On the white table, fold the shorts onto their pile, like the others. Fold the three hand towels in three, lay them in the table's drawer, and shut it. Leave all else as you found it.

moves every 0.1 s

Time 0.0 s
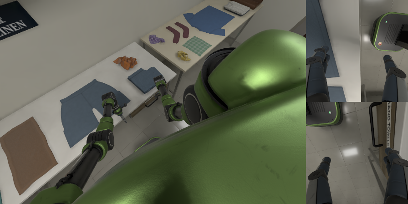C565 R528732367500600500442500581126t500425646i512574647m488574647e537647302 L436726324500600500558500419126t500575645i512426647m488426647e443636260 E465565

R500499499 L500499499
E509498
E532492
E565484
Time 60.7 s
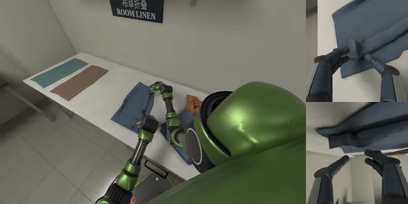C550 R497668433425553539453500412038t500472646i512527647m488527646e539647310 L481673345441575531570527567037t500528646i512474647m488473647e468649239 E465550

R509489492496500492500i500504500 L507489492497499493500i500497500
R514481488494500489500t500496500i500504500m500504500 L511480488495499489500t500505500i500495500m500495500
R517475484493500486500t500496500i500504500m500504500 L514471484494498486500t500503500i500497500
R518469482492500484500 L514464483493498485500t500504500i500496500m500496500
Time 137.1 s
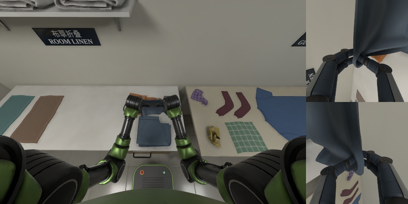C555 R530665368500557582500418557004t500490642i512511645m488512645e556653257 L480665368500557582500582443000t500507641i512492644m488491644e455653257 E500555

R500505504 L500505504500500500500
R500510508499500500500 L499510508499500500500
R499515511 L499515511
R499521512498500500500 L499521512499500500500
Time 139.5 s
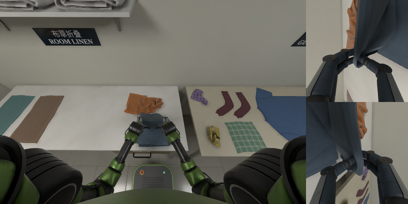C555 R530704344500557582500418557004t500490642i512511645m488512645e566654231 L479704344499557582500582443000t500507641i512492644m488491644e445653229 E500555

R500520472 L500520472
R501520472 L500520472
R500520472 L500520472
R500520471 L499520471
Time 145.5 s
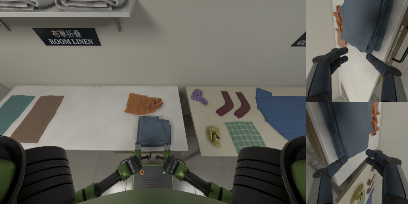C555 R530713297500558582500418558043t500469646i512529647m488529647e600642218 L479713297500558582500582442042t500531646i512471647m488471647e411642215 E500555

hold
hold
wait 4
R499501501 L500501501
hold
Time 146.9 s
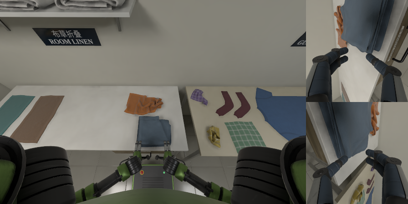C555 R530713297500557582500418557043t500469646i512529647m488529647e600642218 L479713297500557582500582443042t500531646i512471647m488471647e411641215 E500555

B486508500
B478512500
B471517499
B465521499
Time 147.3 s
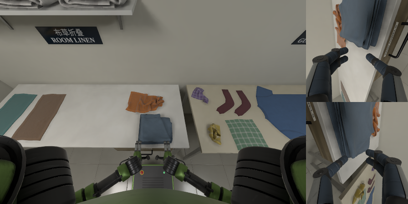C555 R530713296499558582500418558043t500469646i512529647m488529647e600642216 L479713296500558582500582442042t500531646i512471647m488471647e410641214 E500555

B458524499
B453527500
B448530500
B444532499
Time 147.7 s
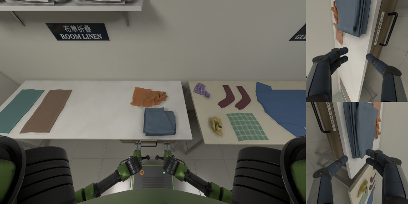C555 R530713297500557582500418557043t500469646i512529647m488529647e600642217 L479713297500557582500582443042t500531646i512471647m488471647e411641215 E500555

B441534499
B439536499
B437537499
B435537499
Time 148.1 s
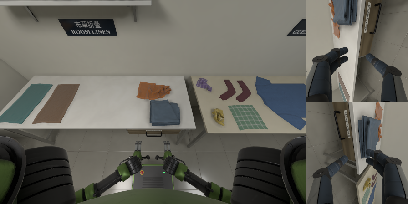C555 R530713297500557582500418557043t500469646i512529647m488529647e600642218 L479713297500557582500582443042t500531646i512471647m488471647e411641215 E500555

B436537499
B437536499
B440535499
B442533500
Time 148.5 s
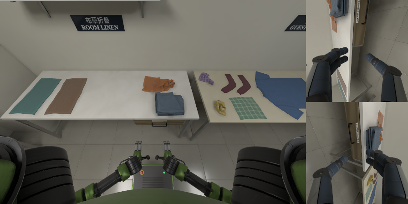C555 R530712298500557582500418557043t500469646i512529647m488529647e601642218 L480713298500557582500582443042t500531646i512471647m488471647e411641216 E500555

B446531500
B450528499
B456526499
B462522500
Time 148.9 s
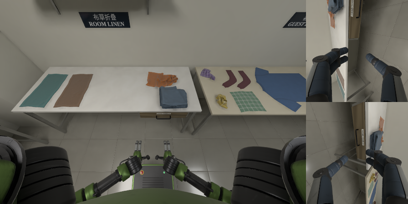C555 R530712298500557582500418557043t500469646i512529647m488529647e601642219 L480713298500557582500582443042t500531646i512471647m488471647e412642217 E500555

R501501502500500500500 B468519500
B475514500
B482510499
B490506500
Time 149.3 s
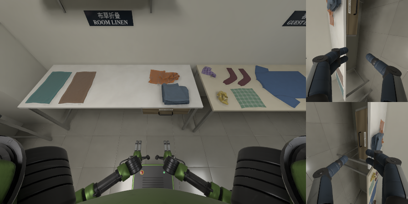C555 R531712298500557582499418557043t500469646i512529647m488529647e601642219 L480713298500557582500582443042t500531646i512471647m488471647e412642217 E500555

hold
hold
R501500502
hold
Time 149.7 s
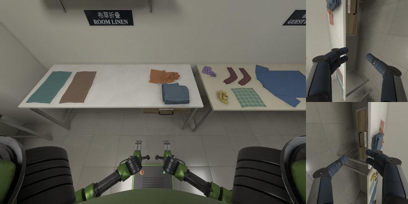C555 R530713297500557582500418557043t500469646i512529647m488529647e600642218 L479713297500557582500582443042t500531646i512471647m488471647e411641215 E500555

hold
hold
R499500499
R500503500e500504500 L500503500e500504500
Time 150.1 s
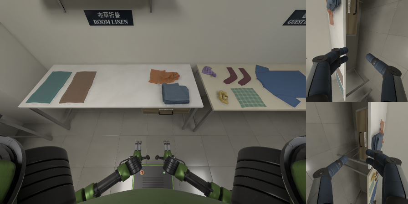C555 R530712298500557582500418557043t500469646i512529647m488529647e600642218 L479713298500557582500582443042t500531646i512471647m488471647e411642216 E500555

R500509500e500508500 L500508500e500508500
R500515500e500515500 L500515501e500515500
R500521500e500521500 L500521500e500521500
R500526500e500526500 L500527500e500526500
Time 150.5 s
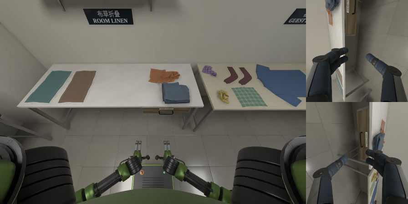C555 R530713297500557582500418557043t500469646i512529647m488529647e600642218 L479713297500557582500582443042t500531646i512471647m488471647e411642215 E500555

R500531500e499529500 L500532500e501529501
R500534500e499530500 L500534500e501530501
R500534500e499530501 L500534500e501530501
R500532500e500529500 L500531500e500529501
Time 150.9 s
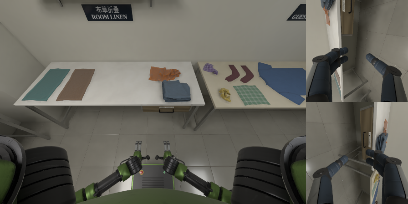C555 R530714298500557582500418557043t500469646i512529647m488529647e600642218 L479714298500557582500582443042t500531646i512471647m488471647e411642216 E500555

R500528500e500528500 L500528500e500528500
R500528500e500528500 L500528500e500528500
R500527500e500528500 L500527499e500528500
R500528499e500528500 L500529499e500528500
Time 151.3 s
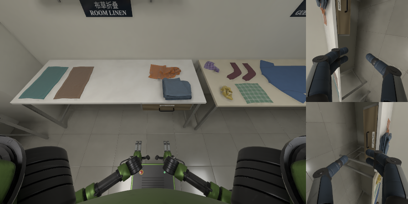C555 R530714298500557582500418557043t500469646i512529647m488529647e600642218 L479715298500557582500582443042t500531646i512471647m488471647e412642216 E500555

R500528499e500528500 L500528499e500528500
R500527500e501528500 L500527500e500528500
R500528500e500528500 L500528500e500529500
R500528500e500529500 L500527500e500529500
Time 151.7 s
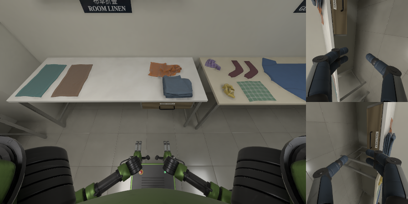C555 R530714298500557582500418557043t500469646i512529647m488529647e600642218 L479714297500557582500582443042t500531646i512471647m488471647e411642216 E500555

R500529500e500529500 L500529500e500529500
R500528500e500529500 L500528500e500529500
R500528500e500529500 L500528500e500529500
R500528500e500529500 L500528500e500529500
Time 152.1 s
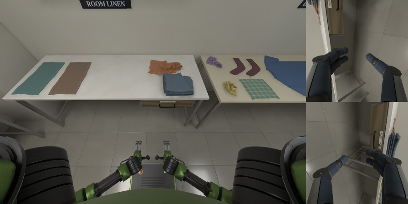C555 R530714298500557582500418557043t500469646i512529647m488529647e600642218 L479714297500557582500582443042t500531646i512471647m488471647e411642216 E500555

R500529500e500529500 L500529500e500529500
R500529500e500529500 L500529500e500529500
R500528500e500529500 L500528500e500529500
R500528500e501529500 L500528500e500529500
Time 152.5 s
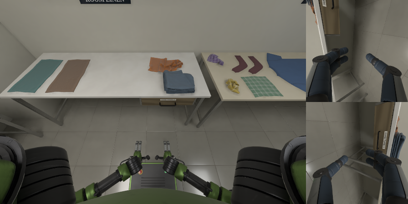C555 R530714298500557582500418557043t500469646i512529647m488529647e600642218 L479714297500557582500582443042t500531646i512471647m488471647e412642216 E500555

R500529499e501529500 L500529500e500529500
R500529499e501529500 L500529499e499529500
R500526499e501529499 L500526499e499529500
R500521500e501527499 L500521500e498527499
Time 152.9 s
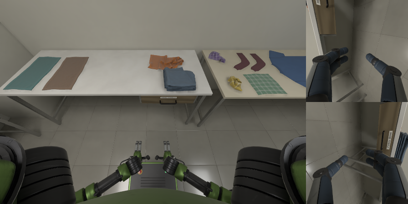C555 R530714297500557582500418557043t500469646i512529647m488529647e600642218 L479714297500557582500582443042t500531646i512471647m488471647e411642216 E500555

R500515500e501520499 L500515500e499520499
R500509500e501512499 L500509500e499512499
hold
hold
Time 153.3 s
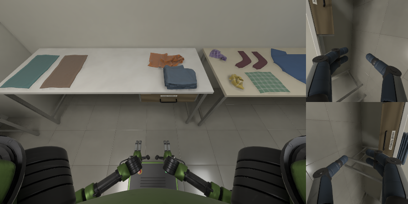C555 R530712297500557582500418557043t500469646i512529647m488529647e600642218 L479712297500557582500582443042t500531646i512471647m488471647e411641216 E500555

hold
hold
R500501502 L503498505501500499500
R500501504 L506495512502500499500
R500501507 L510491522503501498500
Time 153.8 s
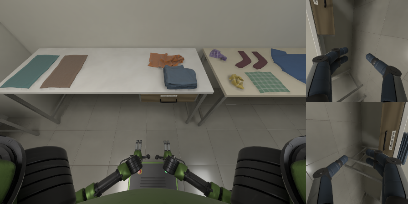C555 R530713298500557582500418557043t500469646i512529647m488529647e600642218 L480712299501556583501583444042t500531646i512471647m488471647e412642215 E500555

R501501510 L513487531504501498500
R501501513501500499500 L514483541505501498500
R502501515 L513479548506501499500
R502502516 L510477553507501499500
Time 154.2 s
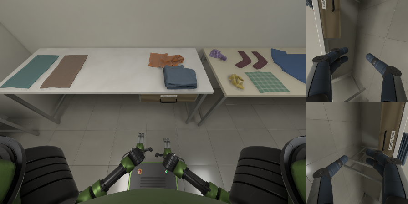C555 R530713302500557582499418557043t500469646i512529647m488529647e597643216 L485706312503552585501585448042t500531646i512471647m488471647e421645215 E500555

R503502516 L506476554508501500500
R503501516 L501475555508501500500
R503501516500500499500 L497474555508501501500
R503501516 L492473555508501502500
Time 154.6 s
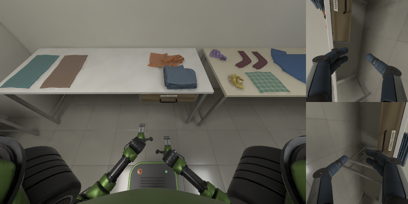C555 R531713307500557583499418557043t500469646i512529647m488529647e592644214 L485698329504545589501589455042t500531646i512471647m488471647e431649217 E500555

R504501516501500499500 L489473554508501503500
R504501517 L485473553508502504500
R504500517i500501500m500501500 L482473551508502504500
R505500516501501499500 L478473550508502505500
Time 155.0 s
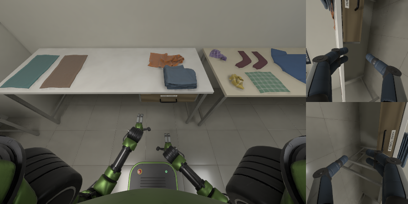C555 R533714312501556583498417556043t500469646i512529647m488529647e587646213 L481690346504538593496593463042t500531646i512471647m488471647e440652222 E500555

R505500516 L475472548508501506500
R506500516 L473471547507501507500
R506500517 L471471546507502507500
R506500516501500499500 L469471544507502508500
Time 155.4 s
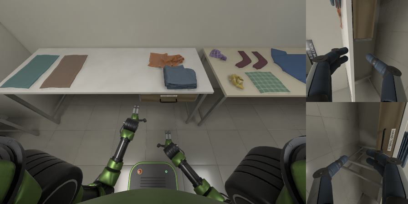C555 R534714318502555583498417555044t500469646i512530647m488530647e583647213 L472681361504531595489595470042t500531646i512471647m488471647e446653230 E500555

R506500516 L466471543507502508500
R506499516 L464471541506502509500
R507499517 L463470540506503510500
R508499517501500499500 L462470538505504511500
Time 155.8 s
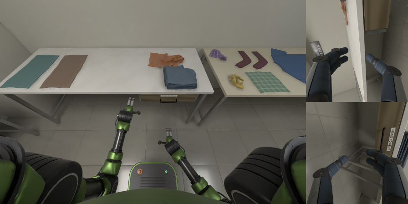C555 R536714323502555584497416555044t500469646i512530647m488530647e578648214 L461672374504525597479595477042t500531646i512471647m488471647e450654238 E500555

R508499517 L461470537505504512500
R508499518 L460469535505505513500
R508499518501501500500t500499500i500501500 L460468534504505514500
R508499519502501500500 L460467533504506516500
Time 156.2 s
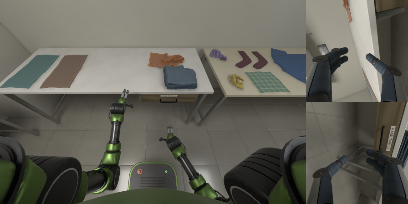C555 R539713329502554584497416554044t500469646i512530647m488530647e574649215 L449662385507521598465592483042t500531646i512471647m488471647e451654248 E500555

R508498520 L460466533503508517500
R509497521502500499500 L463465532503510519500
R509497521502500499500 L466465531502511520500
R507497521 L474467529501512521500
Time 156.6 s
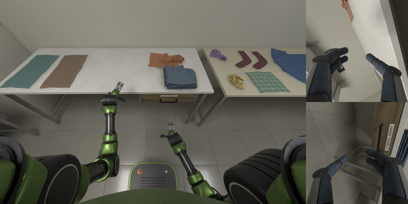C555 R542713335503552585496415552045t500468646i512530647m488530647e571651218 L438652395513520597446583490042t500531646i512471647m488471647e449653259 E500555

R506497520502500500500m500501500 L481468527500513520500
R504497519 L490471525500514520500
R504497518502499500500 L497473523499515520500
R503496517502499500500 L503476521499515519500
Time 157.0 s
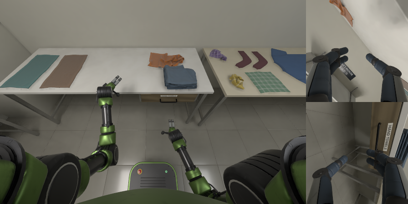C555 R543712341502551586496414551045t500468646i512530647m488530647e568652221 L435643403523525594428569500042t500531646i512471647m488471647e446650270 E500555

R503496517t500499500i500501500 L506479520498516519500
R502496517502500501500 L506482519498516519500
R502496516502500501500 L506484518497516519500
R502496516 L505487517497515519500
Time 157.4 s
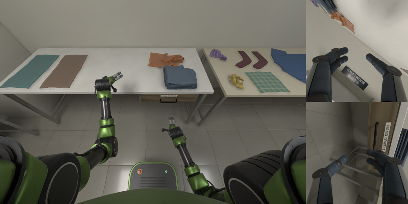C555 R544711347502549587497413549046t500468646i512531647m488531647e566653225 L437638409533533588416554511042t500531646i512471647m488471647e445646279 E500555

R502495516502500500500 L504489516496515519500i500499500m500499500
R502495516502500500500 L503492515495515519500
R502495516502499500500m500501500 L503494514495515519500
R502495517502499500500 L502497513494515519500
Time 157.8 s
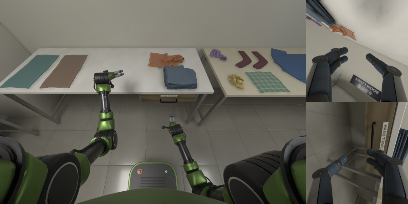C555 R544710352501548588496412548047t500468646i512531647m488531647e565653228 L438636414539545580410537523043t500531646i512470647m488470647e444642287 E500555

R502495516502499500500 L501498512494515519500
R502495516502500501500 L500500512494515519500
R502495516502500501500 L499502511493514519500
R502495515502500501500 L498503510493514519500
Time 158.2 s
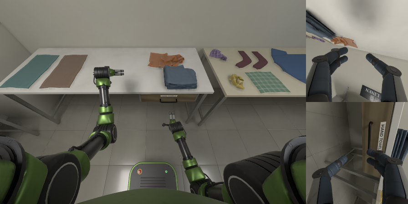C555 R545708357501546589497411546047t500468646i512531647m488531647e563654232 L438637418541559570409520536043t500531646i512470647m488470647e443638294 E500555

R502494515502500500500t500499500i500501500m500501500 L497504509492514519500
R502494516502500500500 L497506508492515518500
R501494515502499500500 L496507507491515518500
R501494515502499501500 L496508506491515517500
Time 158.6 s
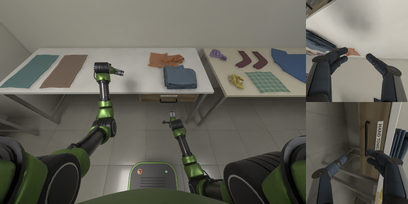C555 R545707362500544590497410544048t500467646i512532647m488532647e562654235 L437640420538572558413506549043t500531646i512470647m488470647e442633300 E500555

R501493515502499501500 L495509505491515517500t500501500
R501493515502500501500 L494509504491515517500
R501493515502500501500 L494510503490515517500
R500493515502500501500 L494510502490516517500
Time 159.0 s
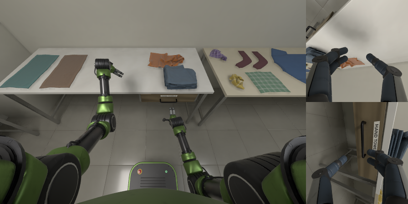C555 R545705367499542591498409542048t500467646i512532647m488532647e562654239 L435643422532584544422497563044t500531646i512470647m488470647e442629305 E500555

R500494514502500500500 L494511502490516517500
R499494514502500500500 L493511501490516516500
R499493514503500501500t500499500i500501500m500501500 L493511500490516516500
R499493514 L493511499490516515500
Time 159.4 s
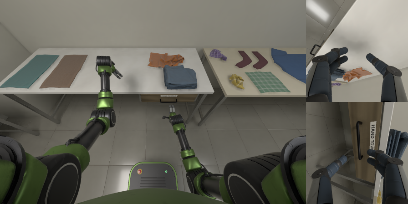C555 R545703372499540592498408540049t500467646i512532647m488532647e561654242 L432647422523593529435492576044t500531646i512470647m488470647e442624310 E500555

R499493513502500501500 L493512499490516515500
R498493512502500501500 L494511498490515514500
R498493511 L494510498491514512500
R498495508 L496508498493511510500
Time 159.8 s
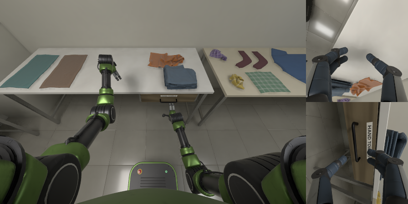C555 R544701376499538592499408538050t500466646i512533647m488533647e560654246 L430651421513598516450493586044t500531646i512470647m488470647e442620313 E500555

R499496506501500501500 L497505498494509507500
R499497504
L499500498498503502500
hold
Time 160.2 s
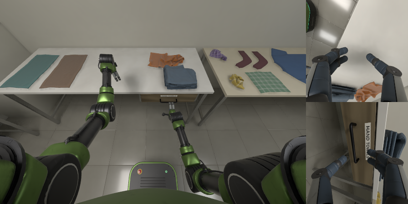C555 R544700377498538593500407538050t500466646i512533647m488533647e560654247 L429653421509599511455494589044t500531646i512470647m488470647e442618315 E500555

hold
L500499499
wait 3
L501498499
R501499498
hold
hold
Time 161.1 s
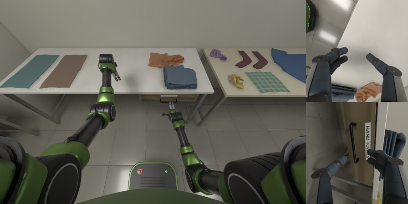C555 R544700377498538593500407538050t500466646i512533647m488533647e560654247 L429652421509599511456494589044t500531646i512470647m488470647e442618315 E500555

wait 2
R500501502501500500500
R500504505502500500500t500501500i500499500m500499500 L500499498
R500508510503500500500t500505499i500496499m500496499
R501512514504500500500t500504500i500497500
